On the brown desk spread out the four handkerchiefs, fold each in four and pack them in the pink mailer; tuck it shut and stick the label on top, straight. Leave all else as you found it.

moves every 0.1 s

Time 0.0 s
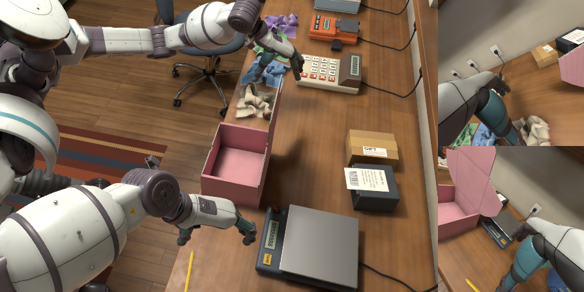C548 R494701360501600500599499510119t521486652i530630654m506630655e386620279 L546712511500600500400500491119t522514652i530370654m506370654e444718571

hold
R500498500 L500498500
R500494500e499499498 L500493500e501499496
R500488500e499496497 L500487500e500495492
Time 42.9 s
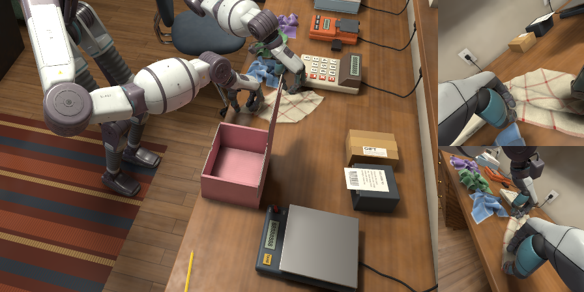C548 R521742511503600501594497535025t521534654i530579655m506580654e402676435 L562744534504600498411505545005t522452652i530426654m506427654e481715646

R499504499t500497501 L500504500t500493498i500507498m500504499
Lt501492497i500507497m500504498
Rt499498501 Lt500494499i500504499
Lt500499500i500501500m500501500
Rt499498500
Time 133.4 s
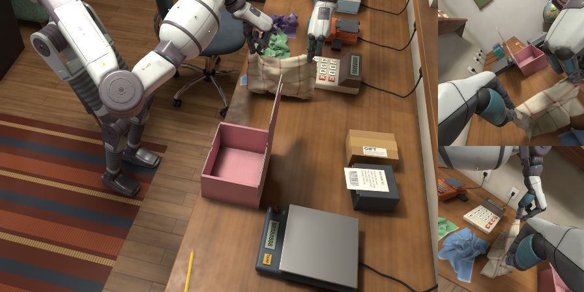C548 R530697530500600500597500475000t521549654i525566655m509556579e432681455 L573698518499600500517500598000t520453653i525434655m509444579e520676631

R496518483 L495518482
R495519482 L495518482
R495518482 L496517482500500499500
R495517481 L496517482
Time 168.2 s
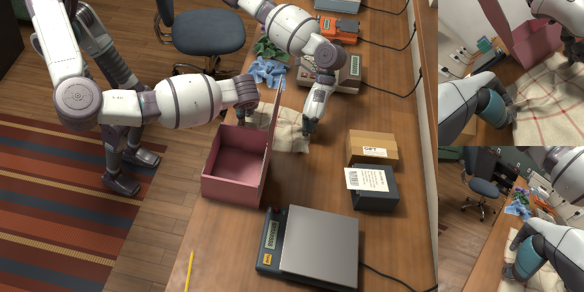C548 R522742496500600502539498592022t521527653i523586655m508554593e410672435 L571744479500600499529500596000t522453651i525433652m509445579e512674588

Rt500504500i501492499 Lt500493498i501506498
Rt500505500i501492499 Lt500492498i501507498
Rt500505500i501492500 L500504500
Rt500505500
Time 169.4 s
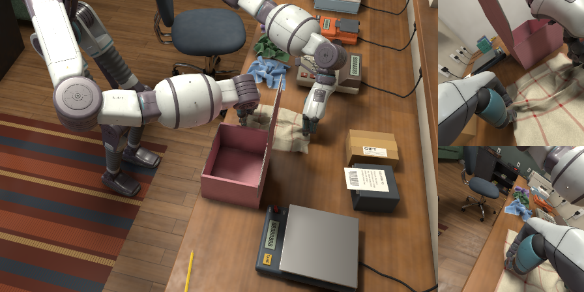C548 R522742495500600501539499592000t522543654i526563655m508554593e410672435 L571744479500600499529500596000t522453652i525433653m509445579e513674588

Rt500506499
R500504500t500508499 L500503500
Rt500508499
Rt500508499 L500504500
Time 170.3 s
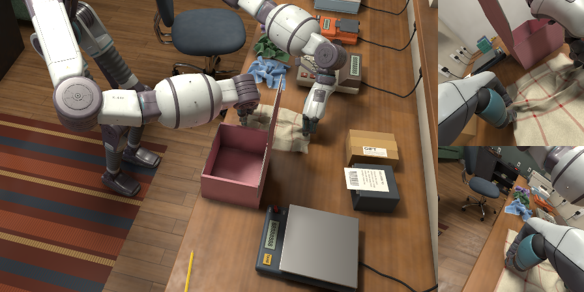C548 R522742495500600501539499592000t522547654i526564655m508554589e410672435 L571744479500600499529500596000t522453652i525433653m509445579e513674589

Rm500500496
Rm500500496
Rm500500496
R500503500m500500496
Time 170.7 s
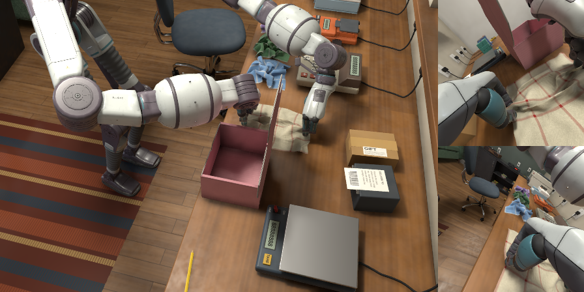C548 R522742495500600501539499592000t521547654i525564655m509554584e410672435 L571744479500600499529501596000t522453652i525433653m509445579e513674589

Rm500500496
hold
Rm500501498
hold
Rm500501499
Rt502519494 Lt501490497i502509497
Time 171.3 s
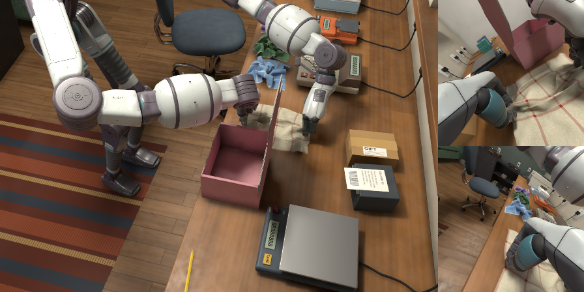C548 R522742495500600501539499592000t521547654i525564655m509556579e410672435 L571744479500600499529500596000t522452652i525433653m509445579e513674589

Rt502524491i504478491 L500503500t501485495i502514495
R500501500t502525491 L500501500i502515494
R500498500 L500498500t501484494
R501495500 L500494501i503515494
R501490501i504477491 L500489501
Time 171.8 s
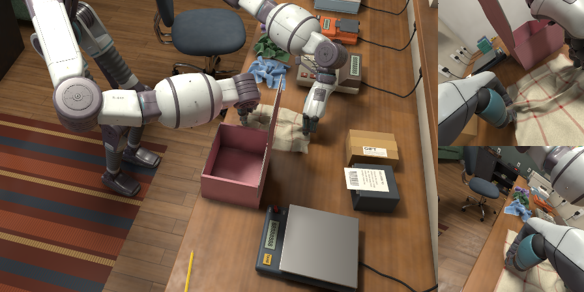C548 R522740495500600501539499592000t522547654i526564655m509556579e410672435 L571742479500600500529500596000t522452652i525433653m509445579e513674590

R500486501 L500485501
R500484501t502526490i504477490 L500483501
R501483501 L499482501
R501482501 L499482501i502516494
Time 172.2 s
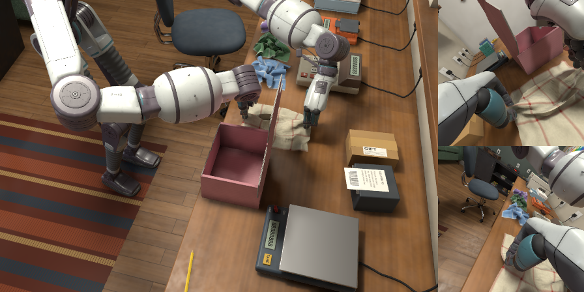C548 R522733496500600501539499592000t521547654i526563655m509556579e410669434 L571735480500600500529500596000t523452652i526433653m509445579e514673592

R500482501500501500500 L499481501
R499482501 L499481502500499500500t501483494
R499482502500502500500e500490495 L498481503
R499481502 L498481503
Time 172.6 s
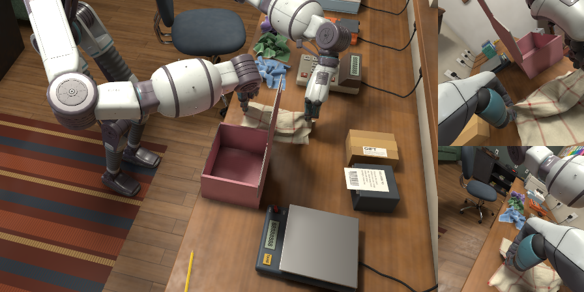C548 R522725497500600501541499591000t521547654i527563655m509556579e410666432 L570726481501600500528500596000t522453652i525433654m509445579e516672596

R499482502500502501500 L498481503
R498482502 L498482503500499501500t501482494
R498481503500502500500 L497482504
R497481503 L497481504501499500500e506494510
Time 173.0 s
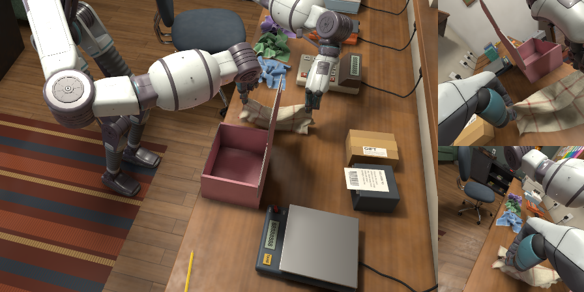C548 R521717497500600501543499590000t521547654i527563655m509556579e409663430 L570718482500600500527500596000t522452652i525433654m509445579e518671599

R496482504500501500500 L496481504501499500500i503517493e506494510
R497483503500501500500 L497482505e504495508
R497483502500502500500 L497484504e503496507
R498486502 L498486503
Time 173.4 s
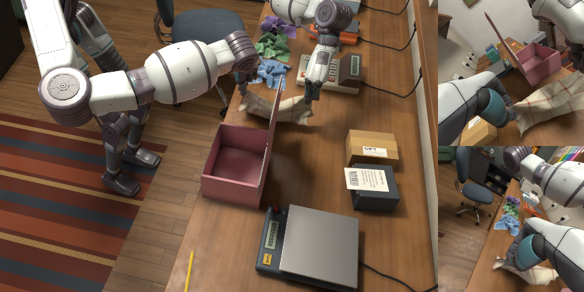C548 R519710499500600501545499589000t521547654i527563655m509556579e408660429 L568711484500600500526500596000t522452652i525433654m509445579e520669603

R497489502 L498490503500499501500
R498492502 L499492502
R499495501 L499495502
hold
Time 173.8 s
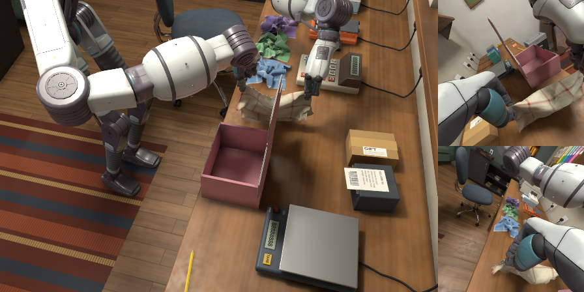C548 R519707499500600501545499589000t521547654i527563655m509556579e408659428 L568708485500600500526500597000t522452652i525433654m509445579e521668604

R500499500499501500500
hold
R500500500500500500500
L500500500
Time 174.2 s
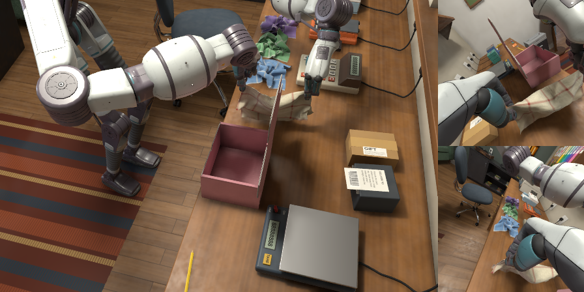C548 R519707499500600500545500589000t521547654i527563655m509556579e408658428 L568708485500600500526500597000t522452652i525433654m509445579e521668604

hold
hold
hold
hold
hold
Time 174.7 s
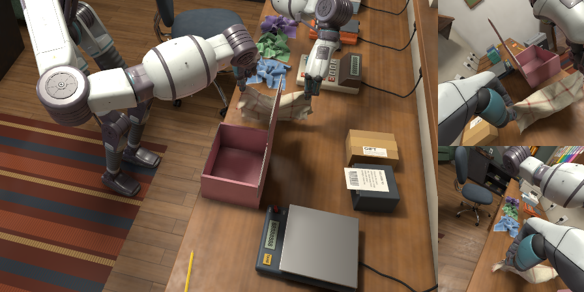C548 R519707499500600500545500589000t521547654i527563655m509556579e408659428 L568708485500600500526500597000t522452652i525433654m509445579e521668604

hold
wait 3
R500500502 L501500502
R500500505499499501500 L503500505499500500500
R501501510497498501500 L506501510497500500500
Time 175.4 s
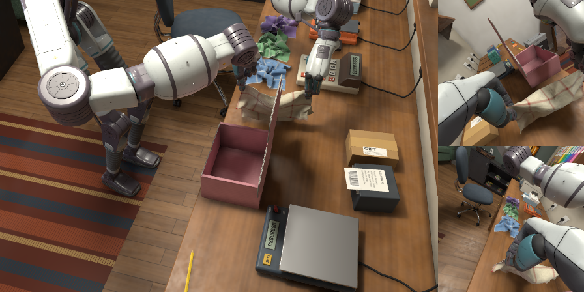C548 R519707501499600499544501590000t521547654i527563655m509556579e409659428 L568708486500600499526501597000t522452652i525433654m509445579e521668605

R502502515496498502500 L509502514496500500500
R502504518496498502500e517497506 L509504518495500501500
R503506518495498502500 L508506519495500501500
R504510518495498502500 L506510518494500501500
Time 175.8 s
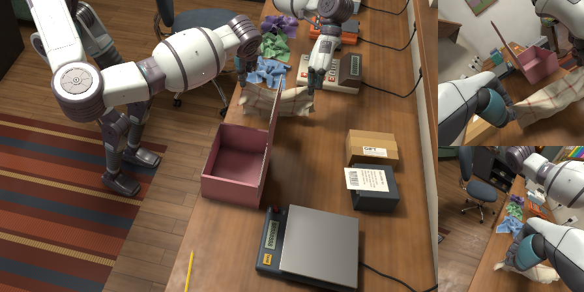C548 R520709508497600492541508591000t521547654i527563655m509556579e415658431 L572710493499600492526508596000t522452652i525433654m509445579e521672612

R504513517494499503500 L506512517494500502500
R504515516494499503500 L504517516494500502500
R504517516494499502500 L505519516494500501500
R504519516494499502500 L504521516494500501500
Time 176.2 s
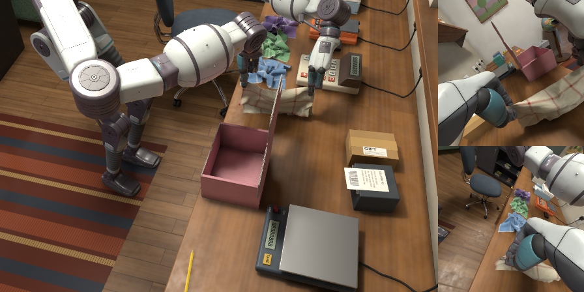C548 R521716514493598484539518590000t521548654i527563655m509556579e423659435 L574717500496599483525517595000t522452652i525433654m509445579e518678619

R504520516494499502500 L504520515494500502500
R504519515495499502500 L504520515494500502500
R503519515494499502500 L504520516494500502500
R504518516493499502500 L504519516493500501500
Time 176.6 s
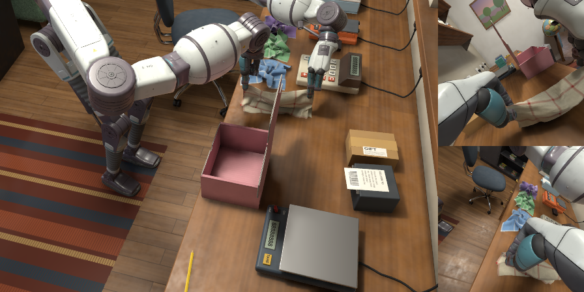C548 R523724520490596475537527589000t521548654i527563655m509556579e431662441 L576725506493596475525526593000t522452652i525433654m509445579e514684624

R504517516493499503500e521500516 L504519516493500501500
R504517516493498503500 L504518516493500502500
R504517515493498502500 L504517515493500502500
R503518516493499502500 L503520515493500502500
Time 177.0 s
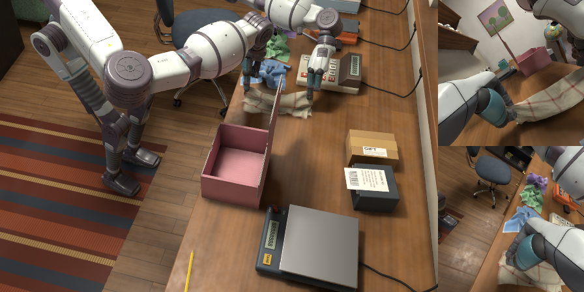C548 R525731526486593466534537586000t520549653i527563655m509556579e440663448 L577732512491593464524537590000t522452652i525433654m509445579e510689628

R504518515493499502500 L504518515493500502500
R504516514494499502500 L503517514493500502500
R503514512495499502500 L503514511494500501500
R502509508496499501500 L502511508496500501500
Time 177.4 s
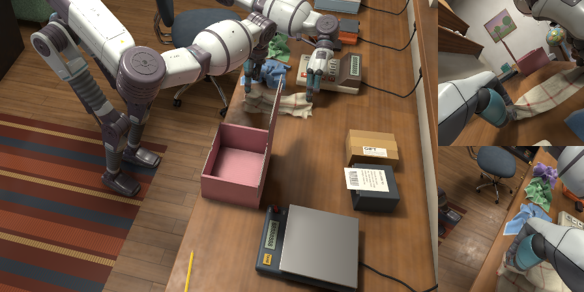C548 R526738532483589458532545583000t520549653i527563655m509556579e447665456 L579739517489589456523546586000t522452652i525433654m509445579e507694629

R501506505497499501500 L501505504
L500502502
L500501500500500500500
hold
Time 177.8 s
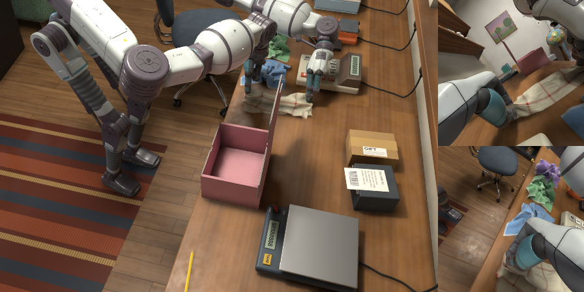C548 R526739532483588456531547583000t520549653i527563655m509556579e449665458 L579740518488588455523547585000t522452652i525433654m509445579e506694629

L500500500
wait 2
Rt504521493i502480492m500500501 Lt501485494i502515494m500500501
Rt503508497i500494497m500499506 Lt500495498i501504498m500502504
Rt502494499i497510500m500498510 Lt499507500i499493500m500500507
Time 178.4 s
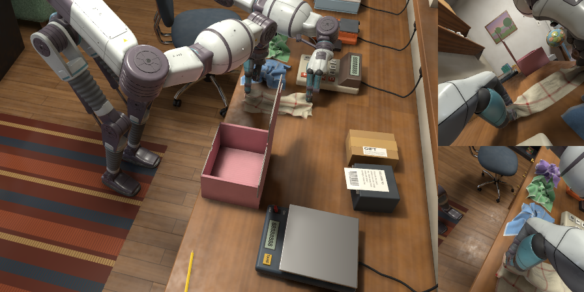C548 R526739532483588456531547583000t519547654i527563655m509555583e449665458 L579740518488588455523547586000t522452652i525432654m509446582e506694629

Rt502490499i496516500m500500508 Lt499511501i498488501m500500508
Rt503490500i497518499m500500508 Lt499512502i498488502m500500505
Ri498510500 Lt500506501i499494501m500500503
Rt500498500i500502500 Lm500500503
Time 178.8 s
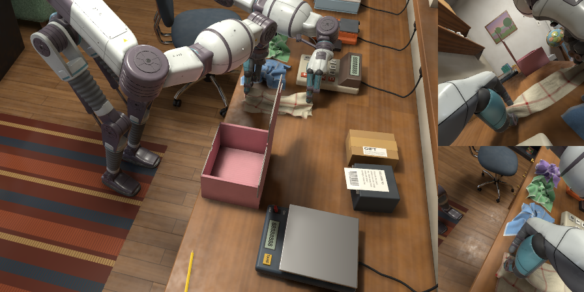C548 R526739532483588456531547583009t522537653i523580655m509554593e449665458 L579740518488588455523547586010t521463653i523420655m509446589e506694629

hold
Ri500498500 Lm500500503
hold
Lm500500502
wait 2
R500497501t500495500i500505500 L500497501t500503500i500497500e502498505
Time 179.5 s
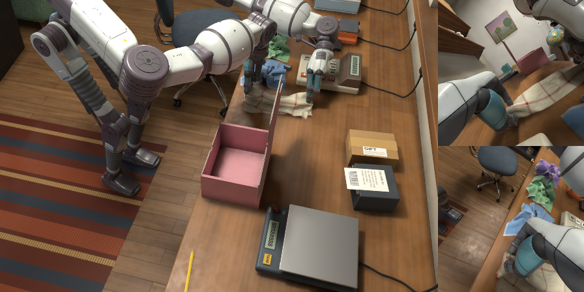C548 R526739532483588456531547583008t522537653i523578655m509554593e449665458 L579740518488588455523547586010t521463653i523420655m509446593e506694629

R501493503500501500500t500497500i500503500 L501492502t500502500i500498500
R501486504503503499500t500495500i499505500 L501486504502499499500t500505500i499496500
R501481503506505497500t500493500i499507500e493495490 L501481505505499499500t500507500i499493500
R500478501509508496500t500491500i499509500 L501478505508498498500t500509500i499491500
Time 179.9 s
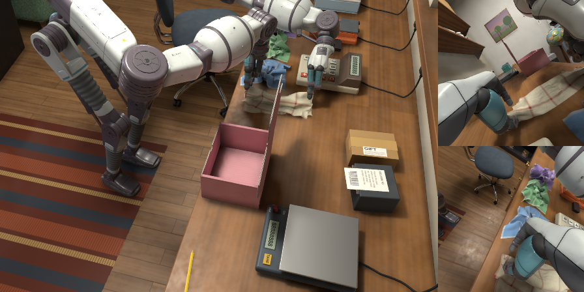C548 R527733534483590460535543583017t521531653i523584655m509554593e448664456 L579735519489590458522543587018t521469653i523415655m509446593e508693633

R500477501511509495500i499507500 L501476503509498498500t500499500i500500499
R500483499510511495500 L500482503509498498500t501500500i500500499
R500489498508512495500 L500487501508497499500t500503500i499497500
R500494498506513495500 L500492500506496499500t500507500i499493500
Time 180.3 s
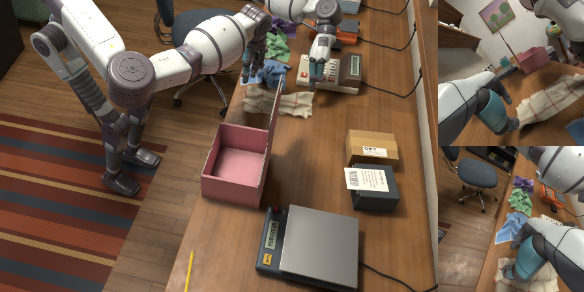C548 R527726534485596476550528582027t521525653i522591655m509554593e440665450 L580727521494595469520531593023t521472653i522412654m509446593e511688637

R499496497504514495500 L499494500505495500500
R498496496503515495500 L498495499504495500500i500498500
R497497495503516496500 L499495498504495500500
R497498494503515496500 L499496498504495500500
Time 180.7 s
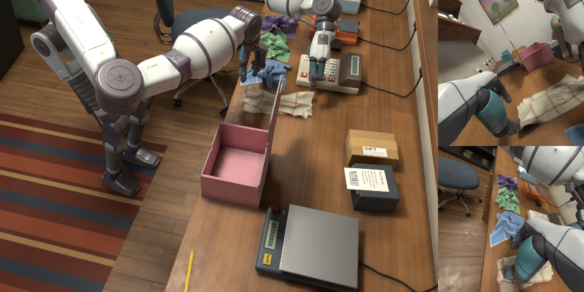C548 R526724533487598484569520570027t521525653i522591655m509554593e433668446 L579725521496597476513525596030t521477653i522407654m509446593e512687640

R497498492502515495500e483503490 L498496498504495500500
R496498491502515495500 L498497498504495500500
R495498489503515496500 L497496497504495499500
R495498488503515496500 L497496496504495499500
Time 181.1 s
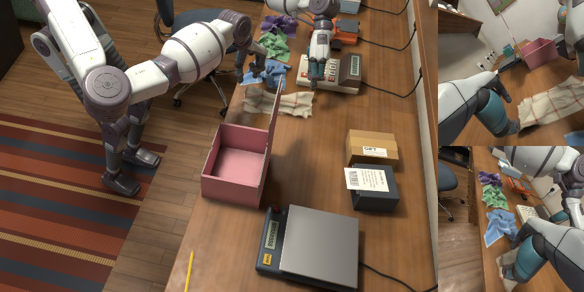C548 R525723530491599490584513553027t521525653i522591655m509554593e425670442 L578724520498598481506519598030t521477653i522407654m509446593e513685641

R494499487502516496500 L496497496504495500500
R494499486502515495500 L496499495504495500500
R493499484502515496500 L496498494504495500500
R493499483503515496500 L495498493505495500500
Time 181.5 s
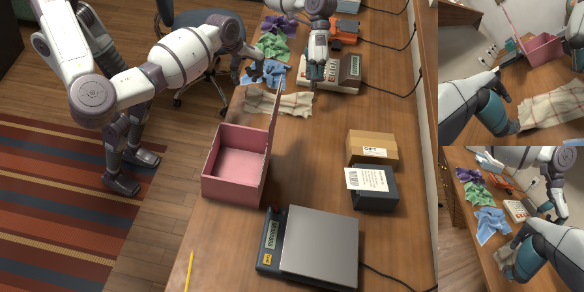C548 R522723524495600495594506533027t521525653i522591655m509554593e416673439 L577723518500599487499513599030t521477653i522407654m509446593e513685641

R492499482503515496500 L495499492505495500500e504495497
R493500483502514496500 L494500492504496500500e504496497
R494500485501512496500 L496499493503497500500
R495501489501508498500e487500496 L497499494502498500500
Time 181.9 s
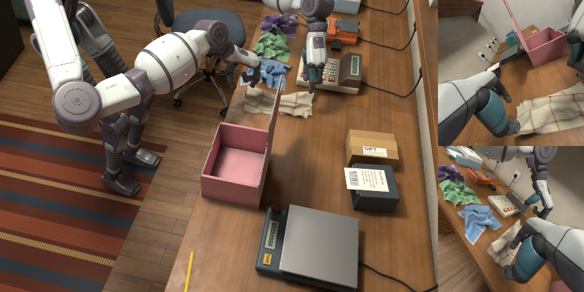C548 R520722517501600500599500513027t521525653i522591655m509554593e407676436 L575722515500600493493507600030t521477653i522407654m509446593e515683639

R497500493500505499500e493499497 L498500496501498500500
R499500497e497499498
R499502500500501500500
hold
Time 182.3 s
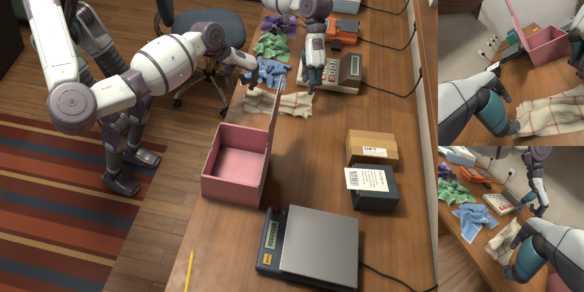C548 R519723515502600500600498508027t521525653i522591655m509554593e405676436 L574722514500600494491506599030t521477653i522407654m509446593e515683638

hold
R499500501500500498500t500502500i500498500
R498500502500500496500t500503500i500497500
R495501504501499492500t501509499i501491499m500500497
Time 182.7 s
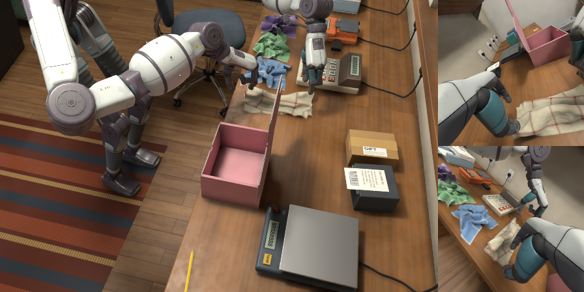C548 R518723515504600500600496508025t521527653i522590655m509554593e403677436 L574722514500600494491506599030t521477653i522407654m509446593e515683638

R494501505501499489500t500499500i500499500m500501500
R493503506502500486500t500506499i501493499m500500499
R493504508502500484500t499497501i499503501m500500502
R493506507502500483500
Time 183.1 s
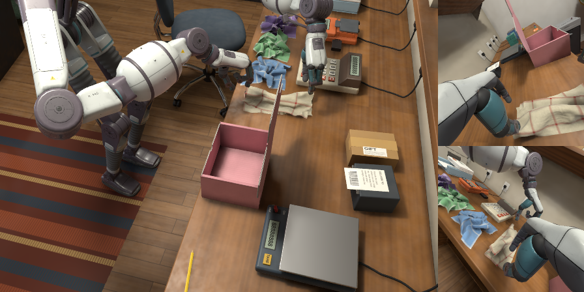C548 R517723518523597502597477508018t522531652i523585654m509554592e393682436 L574722514500600494491506599030t521477653i522407654m509446593e515683638

R495507506502500482500
R496509504502500482500t500499500
R496511504501500482500i500500499e465523513
R496513503501500482500e464525517
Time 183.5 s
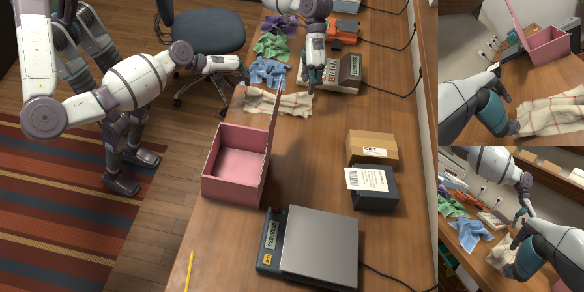C548 R516726520547588504588453508023t521528653i522588655m509554593e379691441 L574722514500600494491506599030t521477653i522407654m509446593e515683638

R496515503502499483500e463529523
R498518501502499486500e467529525
R501519500501500490500
R503519499
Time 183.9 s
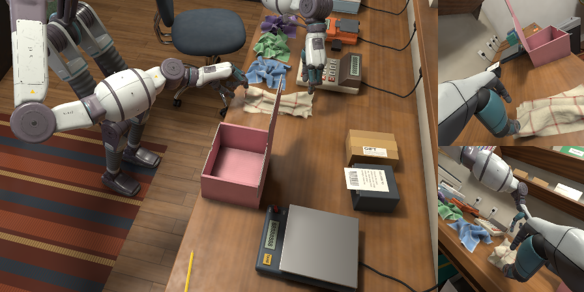C548 R516732521563578506577437507023t521528653i522588654m509554593e366702450 L574722514500600494491506599030t521477653i522407654m509446593e515683638

R503516499
R502509499
R501503500
hold
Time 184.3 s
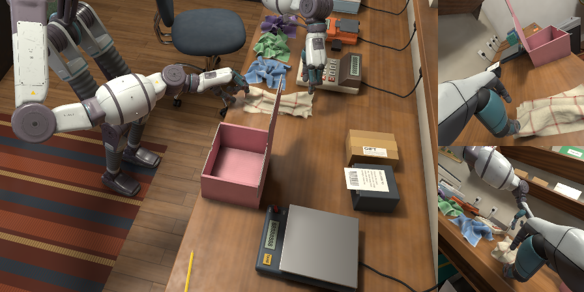C548 R517736520564577506576436507023t521528653i522588654m509554593e365705453 L574722514500600494491506599030t521477653i522407654m509446593e515683638

R500500500
hold
R502503500
R504505500500500499500
R507505501
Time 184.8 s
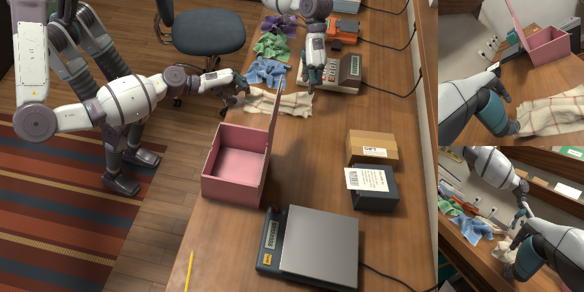C548 R518738520564576506576435507022t521529653i522588654m509554593e365706454 L574722514500600494491506599030t521477653i522407654m509446593e515683638

R509503501
R512502501
R513502501
R512502501t500497501
